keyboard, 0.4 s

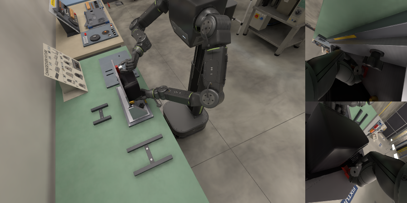R -230 524 610, -93 0 -38, 37 27 -89, 13, tips 13 21 104, 14 57 105, 5 37 57, -8 34 51, -17 33 47. L -201 741 545, -92 -8 -38, 36 -52 -77, 13, tips 13 -21 104, 14 -57 105, 5 -36 58, -8 -34 52, -17 -33 47. Base. Camera 1701, -9 82 57, 99 11 0

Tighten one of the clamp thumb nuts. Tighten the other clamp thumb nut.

R> r1 k36 l15 x13 thumb 0 -5 2 index -1 5 2 middle 0 0 -3 ring 0 0 -2 little -1 0 -2 L> d1 f2 k35 q3 l15 x13 middle 0 0 -3 ring 0 0 -3 little 0 0 -2
